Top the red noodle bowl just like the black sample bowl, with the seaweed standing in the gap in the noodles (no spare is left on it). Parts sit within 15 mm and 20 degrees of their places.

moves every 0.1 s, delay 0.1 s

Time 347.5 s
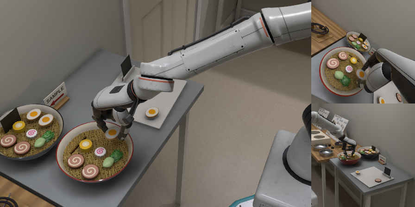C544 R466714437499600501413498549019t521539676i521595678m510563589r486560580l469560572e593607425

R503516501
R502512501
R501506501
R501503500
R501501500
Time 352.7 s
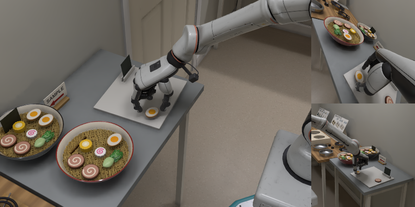C544 R493729477499600500400499494035t521528676i521606678m509562605r486557594l469555585e598606437

R500505500
R500502500
hold
hold
hold
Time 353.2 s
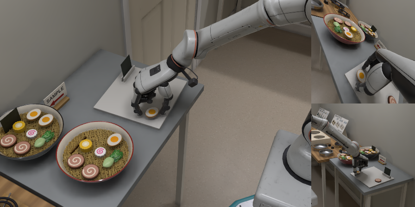C544 R493732477499600500400499494035t521528676i521606678m509562605r486557594l469555585e597607438

Rt500505500i500494500
hold
Rt500505500i500494500
Rt500504500i500494500
Rt500504500i500494500
Rt500499500i500497500
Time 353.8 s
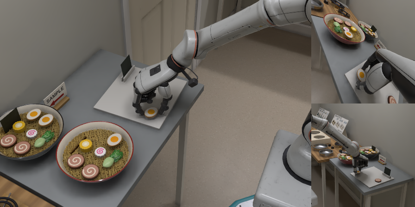C544 R493732477499600500400499494026t521534677i522599679m509562605r486557594l469555585e597607438

Rt500503500i500495499m500500499r500500499l501500499
Rt501507499i501492498m500500496r500500496l501501497
Rt501511498i501490498m500500495l501501496
Ri501491498m500500495r500500496l501501496
R501498500t501511498i501489498m500500495r500500496l501501496
R501495500m500500496r500500496
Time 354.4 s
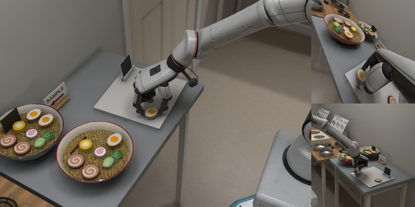C544 R493732477499600500400499494024t521534677i522597678m509562600r486557590l470556581e597607438

R501489500m500500496r500501496l500501497
R501482500m500500496r500501496l500501497
R496474496500498500500m500500496r499501496l500501497
R489467490500496500500m500500496r499501496l500501497
R481467482500495500500
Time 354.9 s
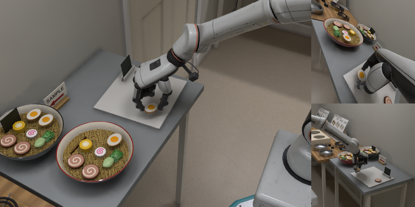C544 R492724476499600500400499493024t521534677i522597678m509562593r486558583l470558575e600606436

R472474475500495500500m500502498r500502498l500501498
R465482470499495500500
R462489468499495500500
R462494466499495501500m500501499r499502499
R462497466500494501500
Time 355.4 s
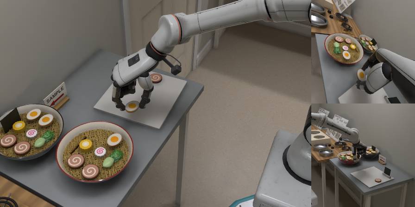C544 R476712463499600500401499484025t521534677i522597678m509564590r486560580l469560573e595607435

R464498468500495501500
R466499470499496501500
R473499476499496502500
R482499484
R491499491499499502500
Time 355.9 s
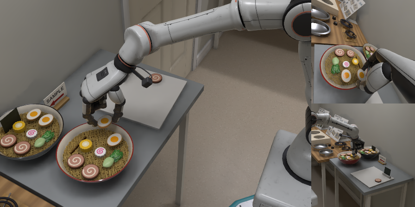C544 R457711446500600500403500474025t521534677i522597678m509565589r485561580l469560572e582611434

hold
hold
hold
hold
hold
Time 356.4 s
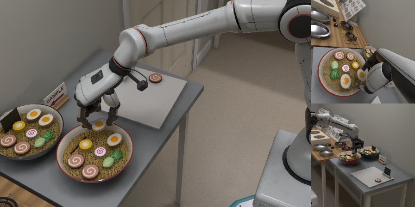C544 R454712444499600500404499474025t521534677i522597678m509565589r485561580l469560572e580612434

hold
R501499501
hold
R501498501
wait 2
R501504500
